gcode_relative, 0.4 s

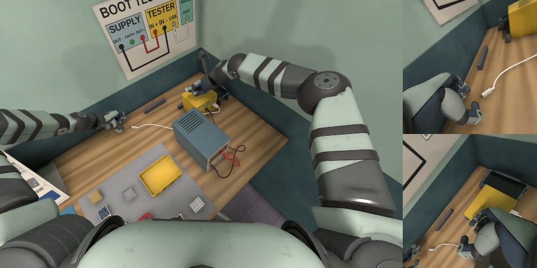R 610 75 969, -16 90 -41, 63 -22 -74, 15, tips 14 20 91, 14 59 91, 5 37 62, -8 34 55. L 520 362 840, -1 -32 -95, -100 0 1, 15, tips 14 -20 90, 14 -59 91, 5 -36 63, -9 -34 55. Base. Head 1 60. Camera 122 4 1470, 50 1 -87, 2 -100 0

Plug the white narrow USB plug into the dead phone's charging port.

T1 G91 G1 X0.0 Y0.0 Z0.0 A0.0 B0.0 C0.0 S15.1
T2 G91 G1 X9.4 Y-18.3 Z-28.4 A0.0 B0.0 C0.0 S15.4
